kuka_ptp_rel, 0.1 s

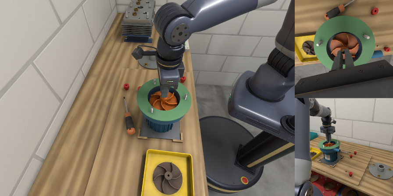R joints -49 36 69 0 75 -166, 394 385 210, 1 0 -100, 58 -82 0, 9. Torso joints 518. Base. Camera 262 693 596, 33 -52 -78, -85 -53 0

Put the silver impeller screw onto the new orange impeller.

PTP_REL {A1 0.02, A2 -0.16, A3 0.06, A4 0.00, A5 0.09, A6 -0.02}
GRIP(0.0)
